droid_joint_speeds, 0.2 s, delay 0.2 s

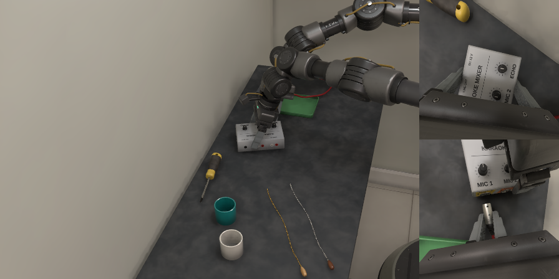R joints 94 2 -130 45 -31 40 42, 715 -46 844, 9 45 -89, 89 37 27, 17. L joints 89 -19 -137 18 -63 23 161, 743 76 852, 34 16 -93, 37 -93 -2, 100. Torso joints 673. Camera 320 1376 1906, 32 -72 -61, -93 -35 -8

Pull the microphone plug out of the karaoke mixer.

[0.00, 0.03, 0.04, 0.02, 0.05, 0.05, -0.05, 1.00, 0.00, 0.04, 0.32, 0.00, -0.06, -0.24, -0.10, 0.18, 0.000]
